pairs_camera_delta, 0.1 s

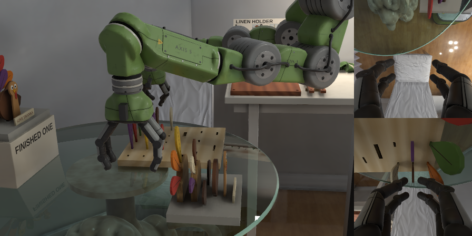R -78 -68 1785, 9 76 64, -99 -1 15, 19, tips 18 -17 147, 18 18 147, -18 17 146, -18 -17 146. L -92 87 968, 3 94 33, 99 2 -15, 79, tips 18 48 147, 18 -47 147, -18 -47 147, -18 47 147. Base. Camera 651, -3 -95 -32

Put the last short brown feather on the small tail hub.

R: position x=+0 y=+6 z=+1 rotation rx=+0.0 ry=-0.1 rz=+0.1 grip=-1 thumb thumb_x=+0 thumb_y=+0 thumb_z=+0 index index_x=+0 index_y=+0 index_z=+0 middle middle_x=+0 middle_y=+0 middle_z=+0 ring ring_x=+0 ring_y=+0 ring_z=+0 | L: grip=+1 thumb thumb_x=+0 thumb_y=-1 thumb_z=+0 index index_x=+0 index_y=-1 index_z=+0 middle middle_x=+0 middle_y=+0 middle_z=+0 ring ring_x=+0 ring_y=+0 ring_z=+0 | base forward=+0 left=+0 turn_left=+0.0
